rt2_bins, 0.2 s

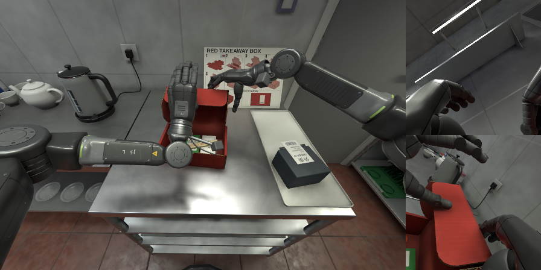R 627 -97 998, 16 31 -94, 59 73 34, 96, tips 15 -12 123, 20 107 124, 4 106 125, -13 107 122, -28 104 102. L 597 -3 1073, 98 -17 0, 0 0 -100, 84, tips 15 2 125, 21 -96 125, 4 -97 125, -12 -97 121, -27 -96 107. Base. Head -3 36. Camera 155 -5 1282, 72 -4 -70, -5 -100 1

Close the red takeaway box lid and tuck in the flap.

0 126 128 128 128 128 128 0 128 128 128 128 128 128 128 128 128 128 128 128 128 128 128 128 128 128 128 128 128 18 128 128 128 128 128 128 128 128 128 128 128 128 128 128 128 128 128 128 128 128
